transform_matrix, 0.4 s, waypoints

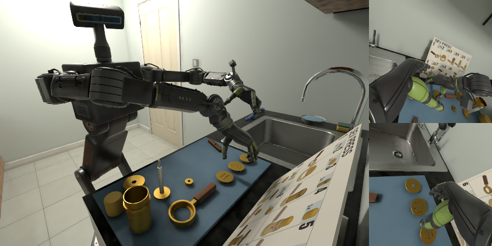R 622 60 71, -1 0 -100, 88 47 -1, 73, tips 15 3 125, 21 91 126, 4 91 125, -12 91 122, -28 91 108. L 585 174 231, -7 -90 -42, -100 7 0, 96, tips 15 12 123, 21 -106 124, 4 -106 125, -13 -107 122, -28 -104 102. Base. Camera 743 -488 420, -49 79 -37, 85 52 -3
right matrix: -0.466 0.885 -0.006 0.622 0.885 0.466 -0.003 0.060 0.000 -0.007 -1.000 0.071; gripper: 0.073; thumb: 0.015 0.003 0.125; index: 0.021 0.091 0.126; middle: 0.004 0.091 0.125; ring: -0.012 0.091 0.122; little: -0.028 0.091 0.108
left matrix: -0.033 -0.997 -0.067 0.585 -0.422 0.075 -0.904 0.174 0.906 -0.002 -0.423 0.231; gripper: 0.096; thumb: 0.015 0.012 0.123; index: 0.021 -0.106 0.124; middle: 0.004 -0.106 0.125; ring: -0.013 -0.107 0.122; little: -0.028 -0.104 0.102
base: 0.000 0.000 0.000

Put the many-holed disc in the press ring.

right matrix: -0.468 0.884 -0.001 0.622 0.884 0.468 -0.001 0.063 0.000 -0.002 -1.000 0.069; gripper: 0.074; middle: 0.004 0.092 0.125; little: -0.028 0.093 0.108
left matrix: -0.035 -0.997 -0.066 0.584 -0.425 0.074 -0.902 0.173 0.905 -0.003 -0.426 0.233
